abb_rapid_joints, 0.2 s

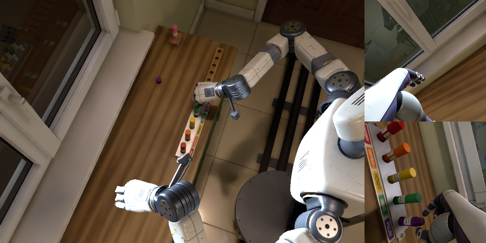R joints 54 52 -72 124 22 -76 33, 525 -205 846, 26 -39 -88, 86 50 3, 15, tips 15 26 124, 15 68 126, 7 44 68, -10 41 61, -22 40 55. L joints 96 59 -56 104 76 -100 39, 539 307 1171, 0 0 -100, -100 0 0, 96, tips 15 12 123, 21 -106 124, 4 -106 125, -13 -107 122, -28 -104 102. Torso joints 642. Base. Camera 380 467 2144, 13 -38 -92, -94 -33 1
T_ROB_R: MoveAbsJ [53.7,52.4,-71.5,124.2,22.1,-76.4,32.9], vmax, fine, tool0;
T_ROB_R: g_MoveTo 15.0;
T_ROB_R: Set_thumb [15.0,25.9,124.4];
T_ROB_R: Set_index [14.9,67.7,125.8];
T_ROB_R: Set_middle [6.6,44.0,67.8];
T_ROB_R: Set_ring [-10.0,41.0,61.0];
T_ROB_R: Set_little [-21.8,40.1,55.0];
T_ROB_L: MoveAbsJ [95.7,58.7,-56.1,103.9,76.1,-99.8,39.3], vmax, fine, tool0;
T_ROB_L: g_MoveTo 96.0;
T_ROB_L: Set_thumb [15.1,12.0,123.1];
T_ROB_L: Set_index [21.1,-105.7,124.2];
T_ROB_L: Set_middle [4.0,-106.2,125.3];
T_ROB_L: Set_ring [-12.5,-106.9,121.5];
T_ROB_L: Set_little [-28.1,-104.4,102.2];
Set_torso [641.8];
Set_base [0.0,0.0,0.0];

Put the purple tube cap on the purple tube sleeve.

T_ROB_R: MoveAbsJ [55.5,52.2,-69.7,123.6,25.3,-77.5,32.6], vmax, fine, tool0;
T_ROB_R: g_MoveTo 22.3;
T_ROB_R: Set_thumb [15.0,20.9,124.4];
T_ROB_R: Set_index [14.9,72.3,125.8];
T_ROB_R: Set_middle [6.6,45.0,71.8];
T_ROB_R: Set_ring [-10.0,40.0,65.9];
T_ROB_R: Set_little [-22.0,40.4,57.1];
Set_base [0.0,0.1,0.0];
